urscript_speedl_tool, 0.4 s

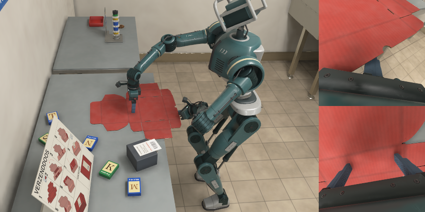R -110 1169 1515, -5 100 -1, -19 0 98, 110. L 147 1214 1500, -69 57 45, 55 0 83, 0. Base. Camera 1985, 3 61 79, 100 -4 0

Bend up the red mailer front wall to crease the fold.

speedl(in_tool([0.011, -0.016, -0.027, 0.00, 0.12, 0.07]), a=5) # right
rq_move(0) # right
speedl(in_tool([-0.002, -0.003, -0.004, -0.03, 0.01, 0.02]), a=5) # left
rq_move(255) # left
set_base([0.000, 0.000, 0.000])
